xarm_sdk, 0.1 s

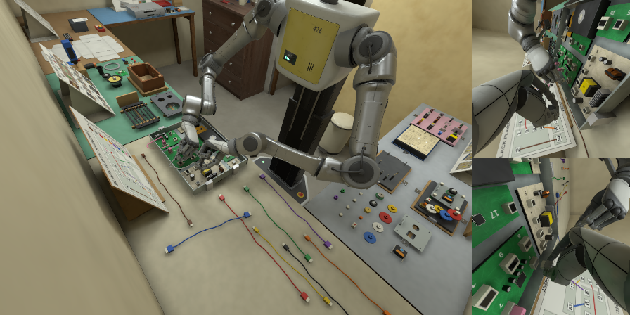R 647 -110 57, 73 0 -68, 0 100 0, 5, tips 16 35 133, 18 64 135, 7 48 67, -11 47 60. L 624 24 116, 71 -8 -70, 0 99 -11, 1, tips 16 -37 133, 24 -59 135, 7 -49 67, -11 -46 60. Base. Camera 896 491 760, -47 -48 -74, -77 63 7
right.set_servo_cartesian([647.4, -110.3, 57.0, 179.9, 47.2, -179.9])
right.set_gripper_position(40)
right.move_thumb(16.1, 35.3, 133.4)
right.move_index(17.6, 64.4, 135.1)
right.move_middle(7.4, 48.4, 67.4)
right.move_ring(-10.8, 46.9, 60.2)
left.set_servo_cartesian([624.2, 24.4, 116.0, -170.7, 44.9, -173.1])
left.set_gripper_position(11)
left.move_thumb(16.3, -36.7, 133.4)
left.move_index(23.7, -59.2, 134.7)
left.move_middle(6.6, -49.2, 67.5)
left.move_ring(-10.9, -46.4, 60.1)
base.move(0.0, 0.0, 0.0)

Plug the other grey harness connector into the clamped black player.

right.set_servo_cartesian([647.4, -110.3, 57.1, 179.9, 47.2, -179.9])
right.set_gripper_position(0)
right.move_thumb(17.1, 73.4, 114.5)
right.move_index(24.4, 28.0, 115.0)
right.move_middle(7.3, 48.4, 67.3)
right.move_ring(-10.8, 47.0, 60.2)
left.set_servo_cartesian([624.2, 24.4, 116.0, -170.7, 44.9, -173.2])
left.set_gripper_position(0)
left.move_thumb(21.3, -49.7, 129.4)
left.move_index(21.4, -41.0, 125.6)
left.move_middle(6.4, -49.2, 66.8)
left.move_ring(-10.9, -46.3, 60.0)
